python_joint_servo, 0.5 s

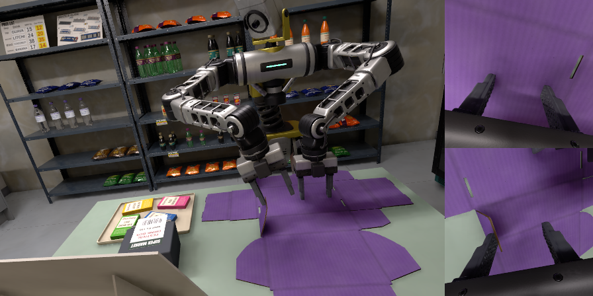R joints 78 30 -84 71 92 -74 45, 546 -114 94, 4 29 -96, 8 95 30, 64. L joints 90 9 -118 82 94 -62 67, 446 18 15, 1 0 -100, 8 100 0, 66. Torso joints 460. Base. Camera 1124 -211 457, -93 -3 -35, 2 99 -15
right.servo_j([1.360, 0.516, -1.460, 1.246, 1.603, -1.296, 0.778])
right.gripper.move(0.064)
left.servo_j([1.569, 0.165, -2.057, 1.430, 1.636, -1.086, 1.168])
left.gripper.move(0.066)
torso.move(0.460)
base.move(0.000, 0.000, 0.000)

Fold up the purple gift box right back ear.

right.servo_j([1.223, 0.432, -1.420, 1.132, 1.620, -1.145, 0.693])
right.gripper.move(0.066)
left.servo_j([1.545, 0.162, -2.069, 1.415, 1.628, -1.069, 1.165])
torso.move(0.459)
base.move(0.000, 0.000, -0.001)
